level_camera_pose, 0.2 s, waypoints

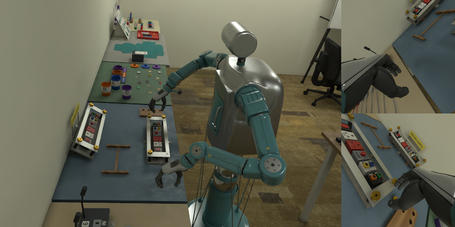R 4 922 1679, 1 100 1, -92 1 -39, 42, tips 15 18 125, 24 75 126, 6 75 126. L 75 900 990, 0 100 0, 100 0 7, 46, tips 15 -16 124, 21 -77 126, 4 -78 125. Base. Camera 1023, 4 49 87, 100 -9 0
R501731670501600501408501461042t500500500i500500500m500500500 L519725497500600500600500507046t500500500i500500500m500500500 B500500500

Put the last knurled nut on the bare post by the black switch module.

R491734676500600500406500465042t500499500i500501500m500501500 L519725497500600500600500507047
